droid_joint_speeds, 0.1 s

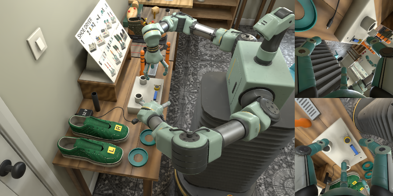R joints 91 31 -77 102 -133 135 88, 465 -144 167, -10 -3 -99, -40 92 1, 87, tips 0 -51 146, 44 25 146, -47 27 147. L joints -66 135 49 117 -48 32 -4, 433 85 128, -2 -71 -71, 90 -32 29, 124, tips 0 70 147, 61 -35 147, -61 -35 147. Torso joints 266. Base. Camera 370 772 951, 10 -67 -73, -99 -15 1

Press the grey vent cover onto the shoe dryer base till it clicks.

[0.30, 0.50, -0.04, -0.14, -0.01, 0.28, -0.13, 0.40, 0.000, 0.000, 0.000, 0.000, 0.000, 0.000, 0.000, 0.000, 0.000, -0.01, 0.01, -0.01, 0.00, 0.00, -0.02, 0.01, 0.12, 0.000, 0.000, 0.000, 0.000, 0.000, 0.000, 0.000, 0.000, 0.000, 0.006, 0.000, 0.000, 0.00]
